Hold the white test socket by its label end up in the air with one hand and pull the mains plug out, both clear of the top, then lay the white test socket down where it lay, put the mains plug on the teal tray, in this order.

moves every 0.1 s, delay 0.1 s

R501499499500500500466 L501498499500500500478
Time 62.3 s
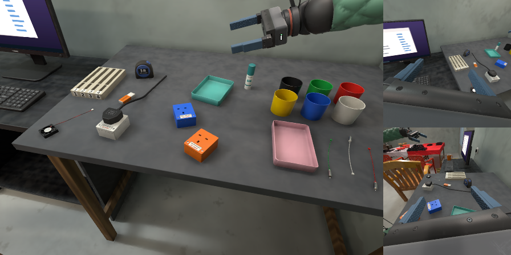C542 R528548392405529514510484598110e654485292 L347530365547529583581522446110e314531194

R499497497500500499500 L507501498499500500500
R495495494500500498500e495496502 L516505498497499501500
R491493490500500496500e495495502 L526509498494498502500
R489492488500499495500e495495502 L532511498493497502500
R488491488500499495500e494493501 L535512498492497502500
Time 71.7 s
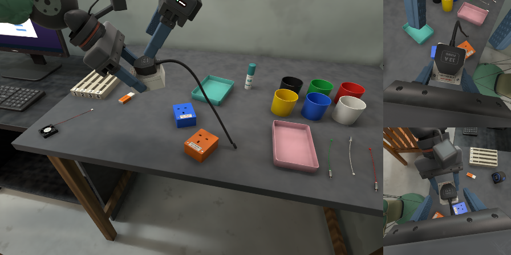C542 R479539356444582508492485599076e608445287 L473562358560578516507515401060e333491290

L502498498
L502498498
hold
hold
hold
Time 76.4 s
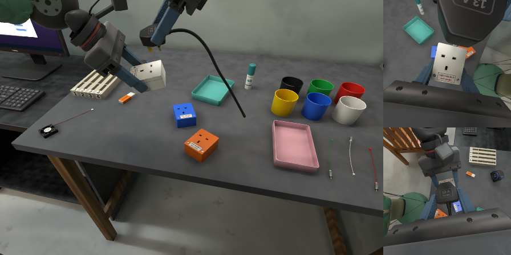C542 R483535355444582508492486599049e613445284 L474562358560578517508515401060e333490290

hold
hold
hold
hold
hold
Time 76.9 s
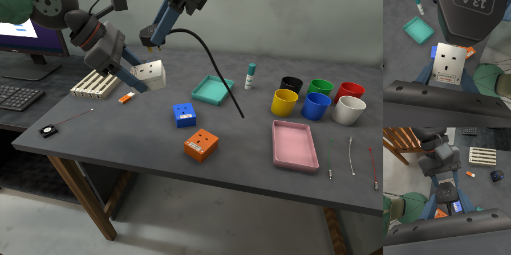C542 R483535355444582508492486599049e612445284 L474562358560578517508515401060e333490290

hold
hold
hold
hold
hold
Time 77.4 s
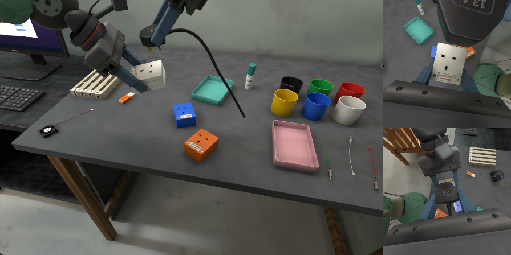C542 R483535355444582508492486599049e612445284 L474562358560578517508515401060e333490290

hold
hold
hold
R505498501500504501500 L496502500499496500500
R509497504500508501500 L492506500498492501500
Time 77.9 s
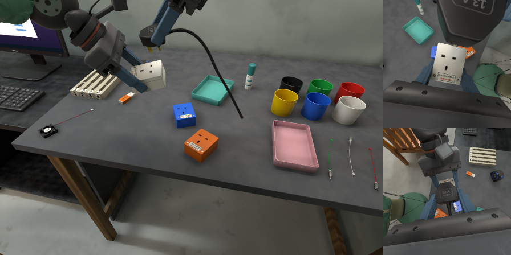C542 R483535355444582508493486599049e612445284 L474562358560578517508515401060e333490290

R514496507501511502500 L488509501497487501500
R517495509501514503500 L485511502497485501500
R520495511500516503500e504496489 L483513502496483501500
R521496513500518503500e505497491 L482514502496482502500
R522497513500518503500e503496490 L482514502496482502500
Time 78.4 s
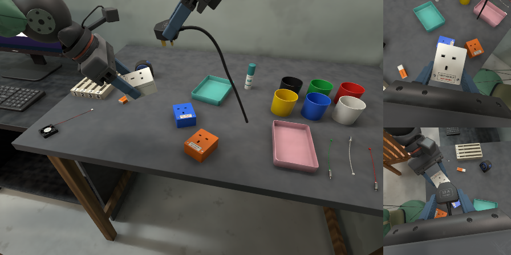C542 R491534360444580521516486598049e614442277 L466568359553580526532509406060e333486285

R523496513500518503500e499493488 L481514503496482502500
R522495512500518503500e496492487 L481514502496483502500
R522495512500518503500e493491487 L481513501496483502500
R522496512500518503500e490490486 L481514501496482502500e516479501
R522496512500518503500e486488486 L481514502496482502500
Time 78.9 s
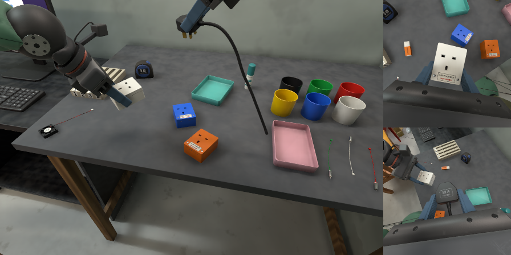C542 R502532367448577538547489587049e614438268 L456576361541584535559504420060e338475280

R523496512501518503500e483487485 L481515502496482502500
R522496511501517503500e481487487 L483515501496483502500
R521496510500516503500e479488489 L485516500496484502500
R519496509500515503500e479489491 L487518499497485502500
R517497508500513502500e482492494 L490519498497487501500e501510518
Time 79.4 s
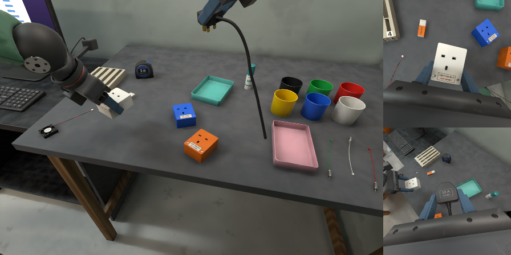C542 R513531374458574552572492569049e607431258 L447585362527588539581501441060e346466281

R516497507500512502500e487495497 L493520497497489501500e489524520
R514497507500511502500e495499502 L495520497498490501500e491524521
R515497507500512502500e501502505 L496520497499491501500e499514522
R517496507500512502500e505503506 L499520497498492501500
R518496507500513502500e505504507 L500520496498493501500
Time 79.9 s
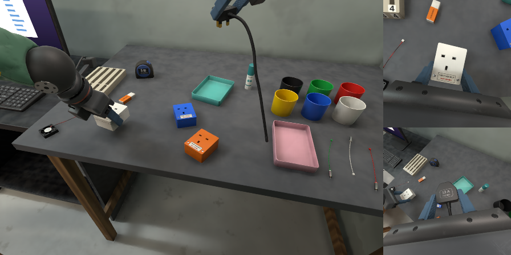C542 R521530378467573560585495552049e603428254 L443597362518590539591500458060e344473288

R519496508500514502500e504504508 L500517496499494501500
R519496509500515503500e504504508 L499514496499495500528
R517497507500513503500e504504508 L500507498
R514497505501511502500e503504508
R509497502e501502508 L501499499
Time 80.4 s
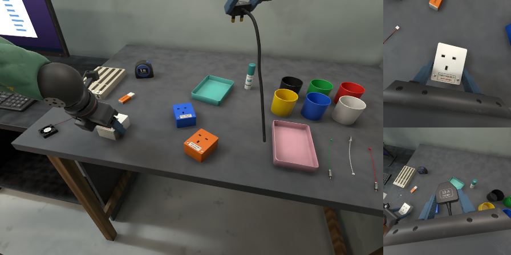C542 R529529382479572567595499531049e606430255 L443604361515591539594500465077e345477296

R504498500500502500500e499502508
R501499499e498502508
L500499499
hold
hold
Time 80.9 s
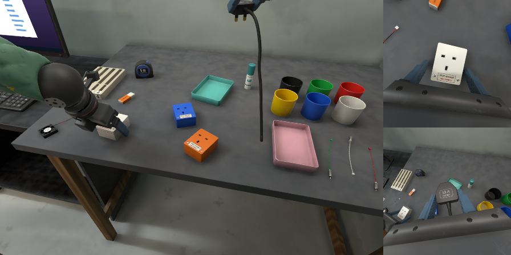C542 R530529383481571568596499527049e606430255 L443604361515591539594499465088e345477296

hold
hold
hold
R501499498
hold
R501499498
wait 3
R499510505e505509523 L500488498
R496522513e512518541 L500477497
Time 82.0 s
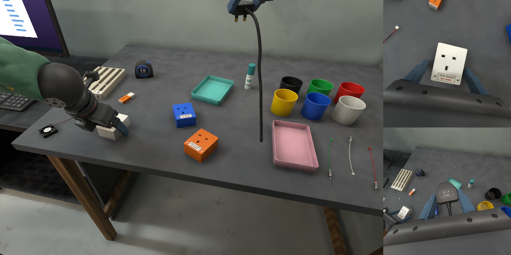C542 R530529383481571568596499527049e606430255 L443604361515591539594499465088e345477296

R495536521e519530558 L500464496
R494542525500500501500e525541566 L499456495
R494544526e529550569 L498452492
R493543526e523551565 L496450490
R492546525e507543558 L496450488
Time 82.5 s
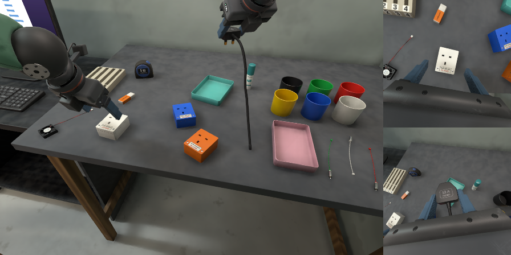C542 R527550395481572567596500527049e617445279 L442584358515591539594499465088e344467280

R491546524e494535550 L496453487
R492548523e490533547 L496461487
R494550523e491537547 L498471489
R496550521e494539543 L500484493e496502496
R496551519e497543542 Le498502503
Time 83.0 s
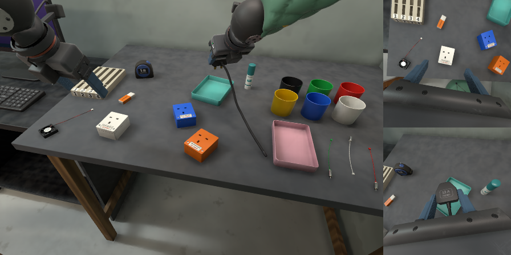C542 R523575408481572567596500527049e618464304 L440565353515591539594499465088e340466261

R496546513e507551537 L501498499
R497538508e519558531
R500529504e523556524 L501498498
R501518501e519544517
R500509499e510528511
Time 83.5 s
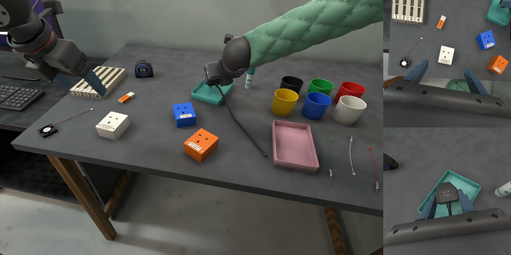C542 R521595414481572567596500527049e624488320 L440564352515591539594500465088e338466259

R500502499
hold
hold
hold
hold
R501500499499500500525
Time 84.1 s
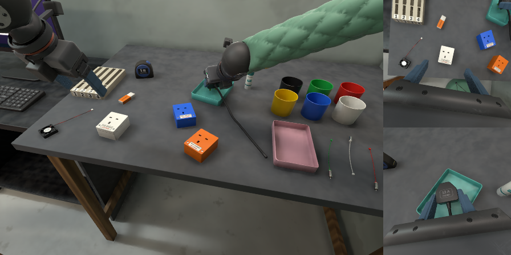C542 R521597414481571568596500527049e627495322 L440564352515591539594499465088e338466260

hold
hold
hold
R502493496e502503500
R503484491e512506496
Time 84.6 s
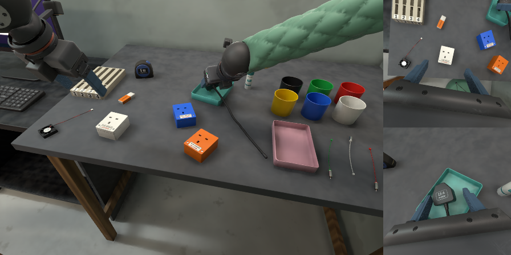C542 R521597414481572567596500527074e627495322 L440564352515591539594499465088e338466260

R505472486e517501490
R506460481e515487483
R507451478e512475476
R507448476e509470473
R507449478e509472473
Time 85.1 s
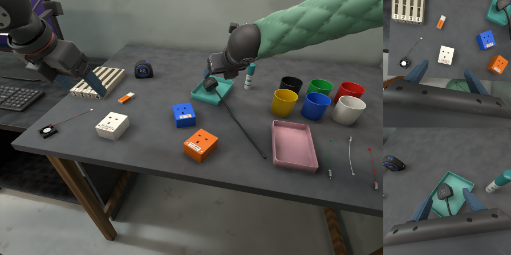C542 R523582407481571567596500527074e634490314 L440564352515591539594500465088e338466260

R506456481e507477477
R505469487e504485485
R503484494e501494494
Re499500501
hold
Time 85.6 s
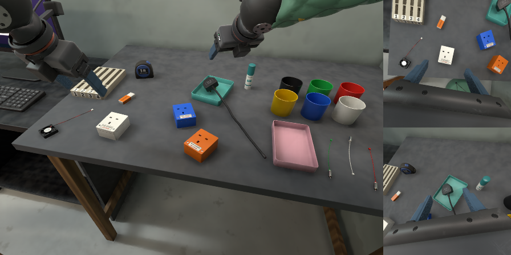C542 R526564399481571567596500527074e638479303 L440564353515591539594499465088e338466261

hold
R501498498
hold
R501497498
hold
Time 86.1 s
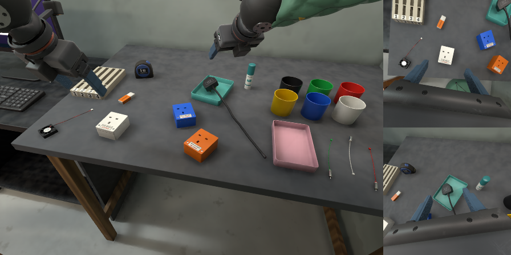C542 R526564399481572567596500527074e638479302 L440564352515591539594500465088e338466260

R501498499
hold
hold
hold
hold
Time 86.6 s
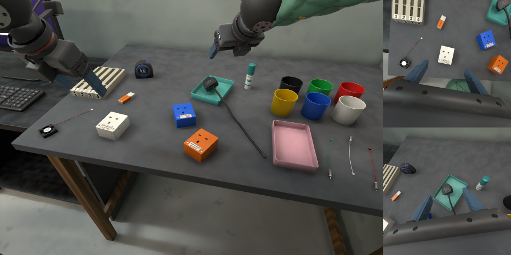C542 R526563399481572567596500527074e638479302 L440564352515591539594499465088e338466260

hold
hold
hold
hold
hold
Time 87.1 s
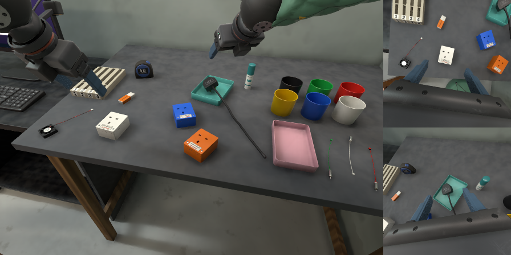C542 R526563399481572567596500527074e638479302 L440564352515591539594499465088e338466260

done
